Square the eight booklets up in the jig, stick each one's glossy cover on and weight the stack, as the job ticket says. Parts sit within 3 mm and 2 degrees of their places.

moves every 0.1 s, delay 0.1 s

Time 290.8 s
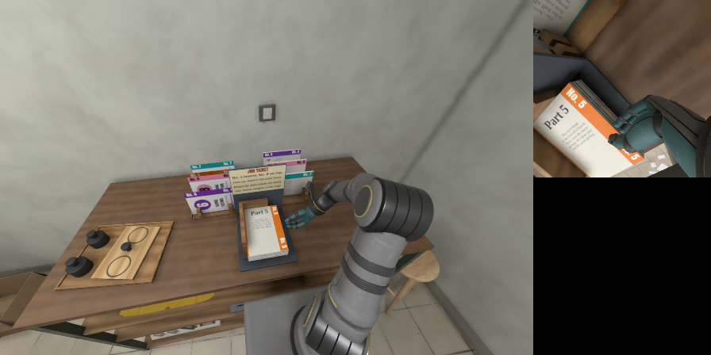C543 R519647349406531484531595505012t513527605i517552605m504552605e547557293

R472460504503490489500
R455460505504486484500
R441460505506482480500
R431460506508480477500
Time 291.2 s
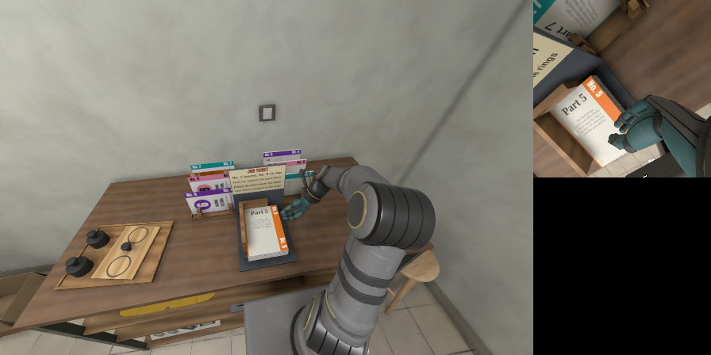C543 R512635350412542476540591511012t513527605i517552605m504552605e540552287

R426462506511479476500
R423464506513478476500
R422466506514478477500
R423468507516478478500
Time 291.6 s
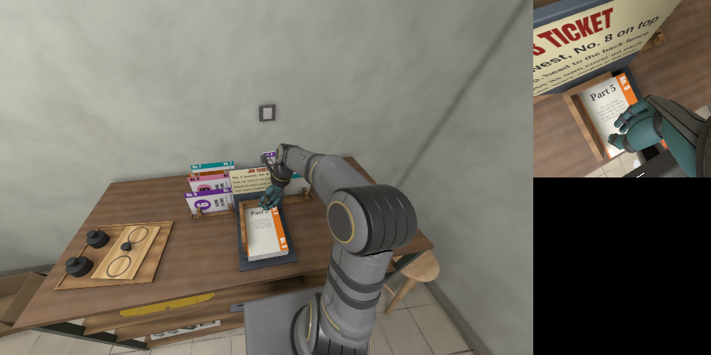C543 R491623351433565464557576531012t513527605i517552605m504552605e532551286

R425471509517478479500
R428476512518477480500
R432481516519477482500
R438487522520477483500
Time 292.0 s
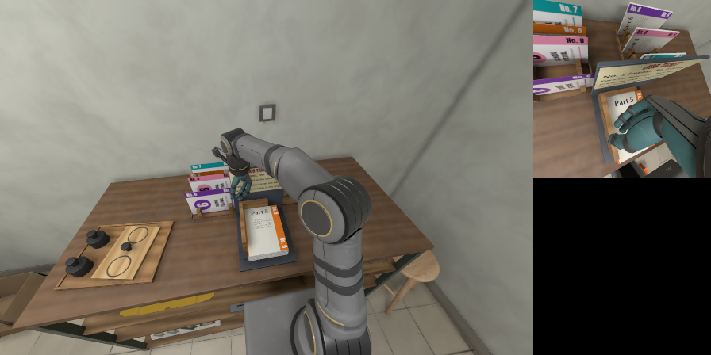C543 R468614353461585463562553558012t513527605i517552605m504552605e522555294

R445493527521477485500
R453499535522476486500
R459504541523475488500
R466509549523474490500
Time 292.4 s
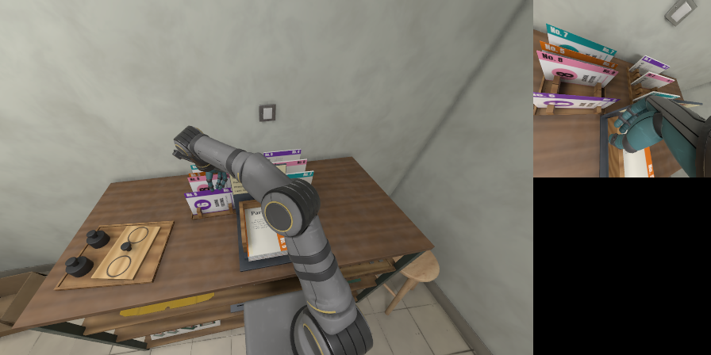C543 R450612362485596477551528581012t513527605i517552605m504552605e507565301

R472513554523474491500
R477516559524474493500e485527514
R481517562524473494500
R484519562524473496500
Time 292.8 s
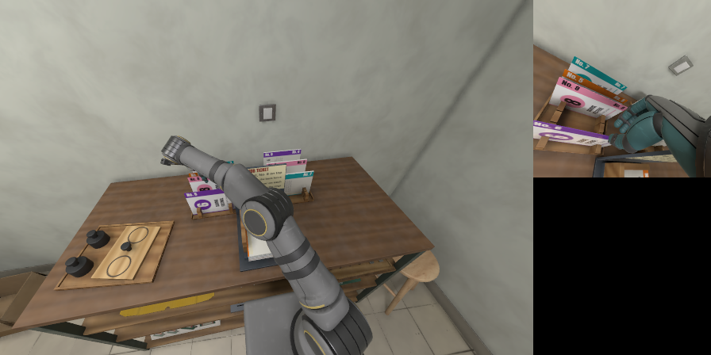C543 R440615378500600499528501596012t513527605i517552605m504552605e497575305

R487520562524474498500
R490519557522475500500
R492517550520478501500
R495514540516482501500
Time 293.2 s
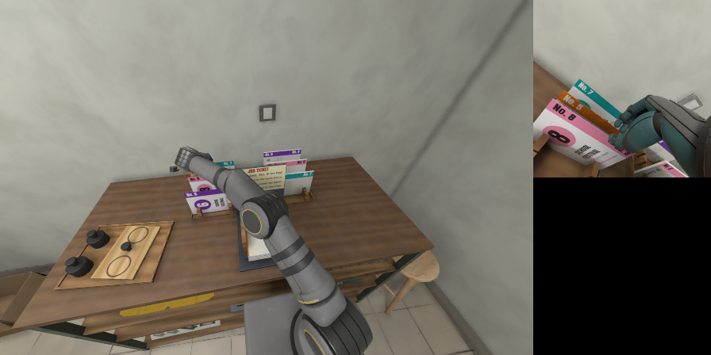C543 R439621399500597524501476597012t513527605i517552605m504552605e501582310

R497511529512487501500
R499507518507492501500
hold
hold
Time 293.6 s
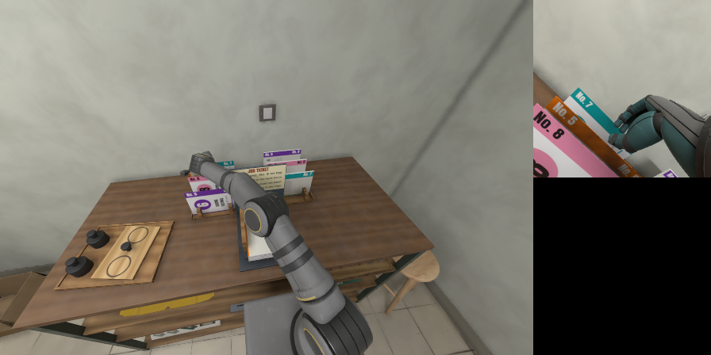C543 R437625409494592538485462591012t513527605i517552605m504552605e502585313

hold
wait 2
R502499500
hold
R502502501497500500500
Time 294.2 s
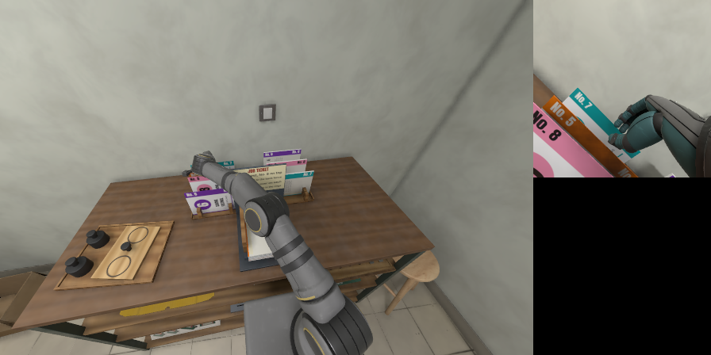C543 R437625410493592539484461590012t513527605i517552605m504552605e502586313

R501506501495500500500
R501509502492500499500
R501512501492500499500
R501515501493500499500
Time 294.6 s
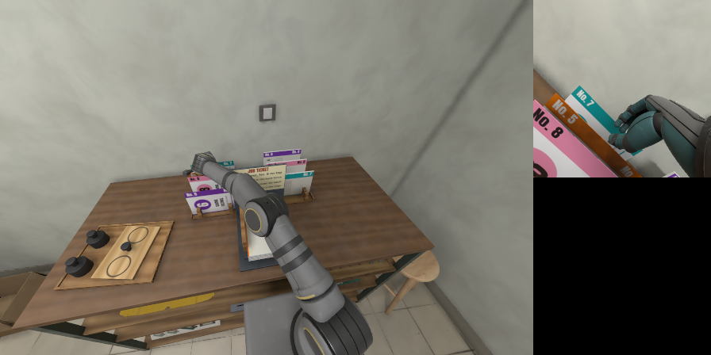C543 R437627411494593535484464592012t513527605i517552605m504552605e502588314

R501518500
R501519500
R501518500499500500500
R501513500
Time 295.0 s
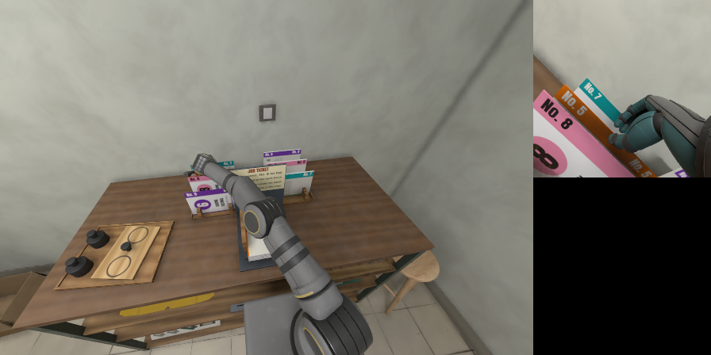C543 R437632411495595529484470594012t513527605i517552605m504552605e501592316

hold
hold
hold
hold
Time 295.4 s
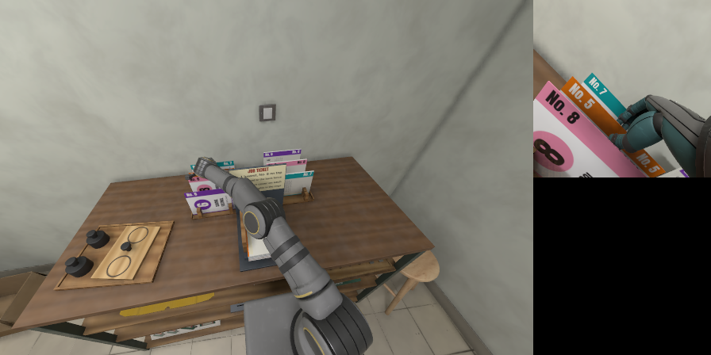C543 R437635411495596529484471594012t513527605i517552605m504552605e501593316

hold
hold
R502498500
hold
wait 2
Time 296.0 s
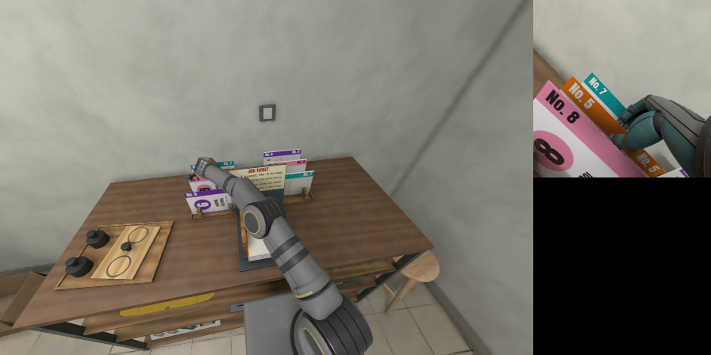C543 R437635411495596529484471594012t513527605i517552605m504552605e501593316

hold
Rt500505500i500495500m500495500
hold
Rt500505500i500495500m500495500
Rt499505500i500495500m500495500
Rt499505500i500495500m500495500
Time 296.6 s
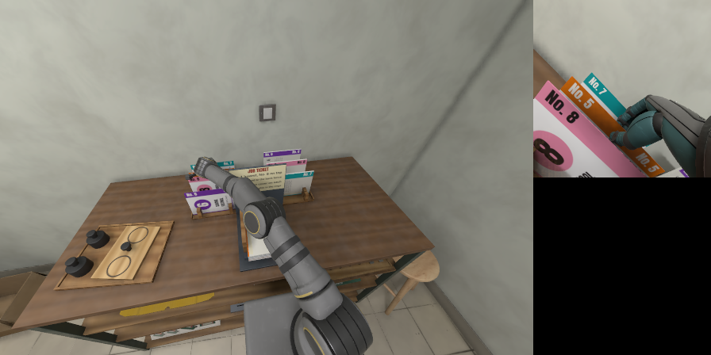C543 R437635411495596529484471594003t513531605i517547605m504547605e501593316

Rt500502500i500497500m500499500
R501494500501500500500t502515493i499490495m500495497
R501485499504500501500t504529483i499481489m501491494
R501471499508500502500t506537474i498476484m501487491
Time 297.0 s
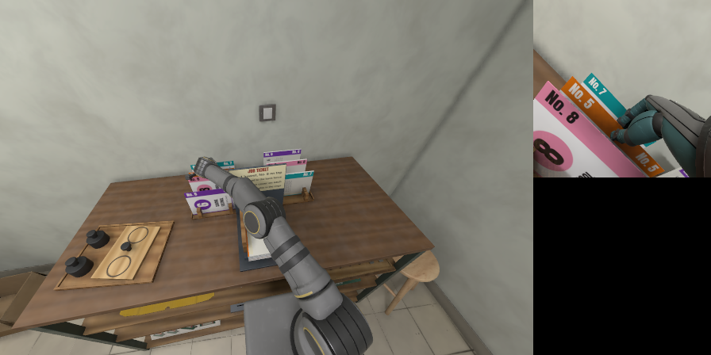C543 R437635411495596529484470594000t513534605i517544606m503545606e501593316

R502457498512500502500t506535476
R502444496512500502500i498475485m500486492
R501432491510500502500t505533478
R499425483507500502500
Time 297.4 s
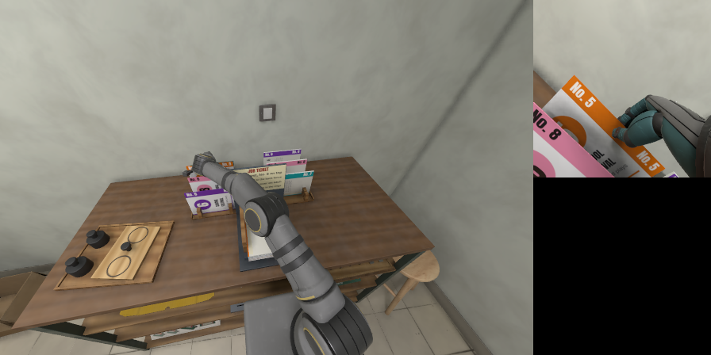C543 R437624410493592539484461591000t513537603i518544605m503544605e502585313

R496423472505500501500e509467481
R494431463502502500500
R493443456500504499500
R492459450495507499500
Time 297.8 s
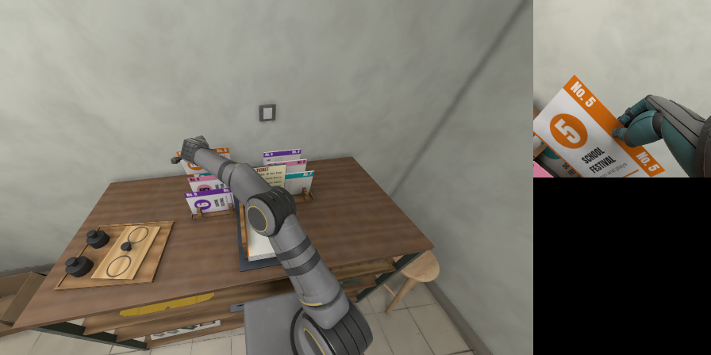C543 R436600403492589545485455588000t513537603i518544605m504544605e505574307

R492473444491509499500
R495486441486512499500
R500497440482514499500
R509505443479517500500
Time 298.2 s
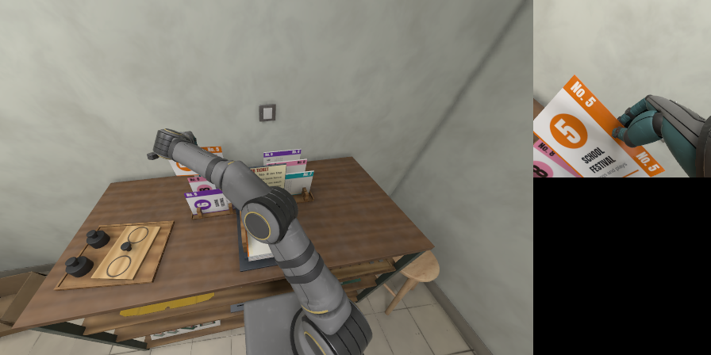C543 R433590386496592539493461592000t513537603i518544605m504544605e504568300

R519509448477518501500
R530512455475520502500
R540514462474520503500
R548516469473521504500
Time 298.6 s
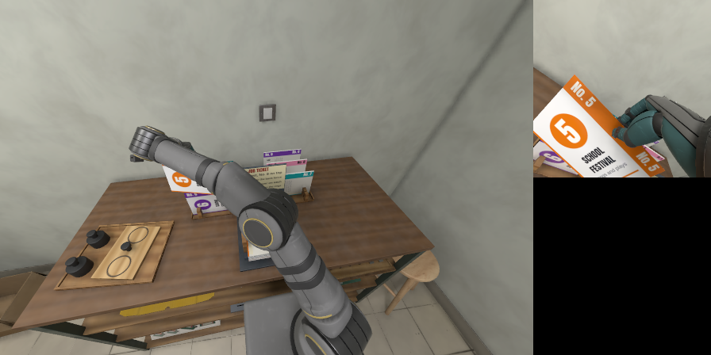C543 R438592369500599516511484598000t513537603i518544605m504544605e504565296

R554517474473521506500
R558517478473521508500
R561518481474521509500
R562518483475521511500
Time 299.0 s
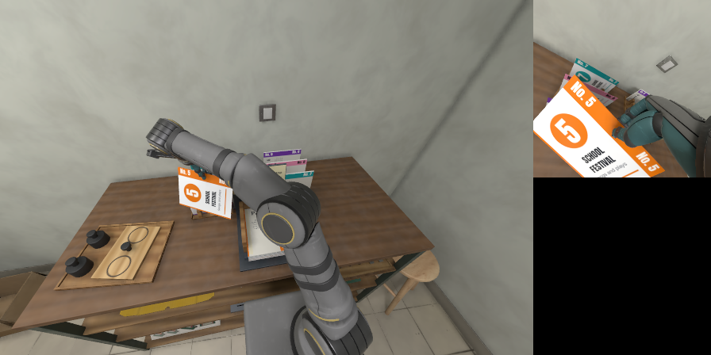C543 R453598358495599488533513594000t513537603i518544605m504544605e513559294

R563520485476521512500
R563520487476521514500
R563521489477521515500
R562521491478521516500
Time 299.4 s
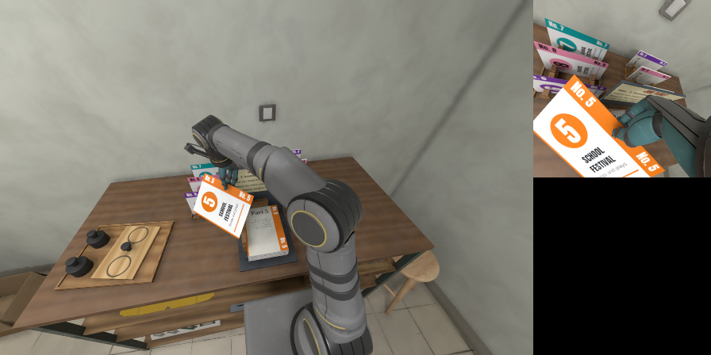C543 R467604351478591466548541577000t513537603i518544605m504544605e520553288

R562522492480521517500i497475484m501485491
R561523493481521518500
R560524494482521519500
R559526496484522520500
